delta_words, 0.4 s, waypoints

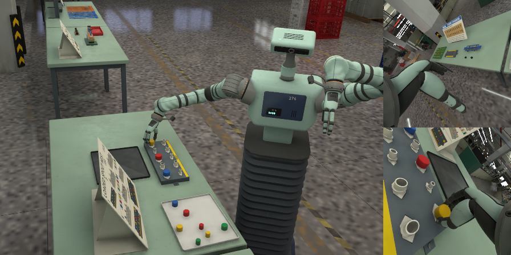R -171 1009 1851, 0 100 -1, -64 -1 -77, 27, tips 12 19 104, 18 59 105, 3 58 105. L 481 571 1212, 0 100 0, 20 0 98, 81, tips 13 10 103, 18 -89 104, 3 -90 105. Base. Camera 1056, 2 44 90, 100 -4 0

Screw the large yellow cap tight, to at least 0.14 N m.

R right 1 down 1 ccw 11 open 5t500497500i500503500m500503500 L right 0 tipaway 0 B500500500
